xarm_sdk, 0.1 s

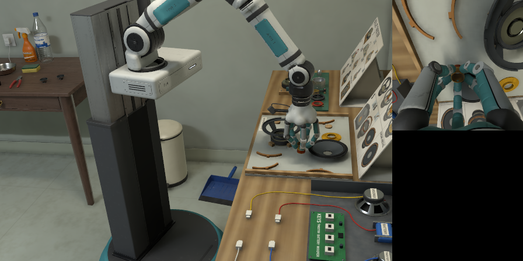R 621 47 68, 0 0 -100, 71 71 0, 24, tips 0 -19 147, 19 -6 146, 12 17 147, -12 17 147, -19 -6 147. Base. Camera 1082 -1312 863, -48 75 -45, 86 50 -9
arm.set_servo_cartesian([620.6, 47.5, 68.1, 180.0, 0.2, 135.1])
arm.set_gripper_position(132)
arm.move_thumb(0.0, -19.5, 146.7)
arm.move_index(19.1, -6.2, 146.3)
arm.move_middle(12.1, 16.6, 147.0)
arm.move_ring(-11.9, 17.0, 146.5)
arm.move_little(-19.1, -5.9, 146.9)
base.move(0.0, 0.0, 0.0)

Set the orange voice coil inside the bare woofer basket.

arm.set_servo_cartesian([598.7, 66.3, 105.2, 180.0, 0.1, 135.1])
arm.set_gripper_position(51)
arm.move_thumb(0.0, -15.7, 145.2)
arm.move_index(14.8, -5.0, 144.2)
arm.move_middle(8.4, 11.8, 144.3)
arm.move_ring(-9.2, 13.6, 144.6)
arm.move_little(-14.1, -4.6, 144.1)
base.move(-0.1, -0.1, 0.0)
